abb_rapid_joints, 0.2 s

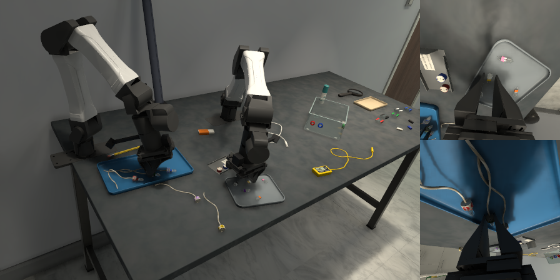R joints 32 -11 138 34 83 -21, 266 -168 20, 22 27 -94, -80 60 -1, 16. L joints 33 42 70 68 90 -56, 433 103 21, -1 0 -100, 100 2 -1, 22. Camera 941 -508 634, -65 54 -54, 57 81 12
T_ROB_R: MoveAbsJ [31.6,-10.7,137.8,33.6,83.2,-20.5], vmax, fine, tool0;
T_ROB_R: g_MoveTo 15.8;
T_ROB_L: MoveAbsJ [32.6,41.9,70.2,68.2,89.7,-56.2], vmax, fine, tool0;
T_ROB_L: g_MoveTo 21.9;

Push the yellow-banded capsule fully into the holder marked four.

T_ROB_R: g_MoveTo 11.5;
T_ROB_L: MoveAbsJ [32.6,41.9,70.6,68.0,89.7,-56.1], vmax, fine, tool0;
T_ROB_L: g_MoveTo 16.9;
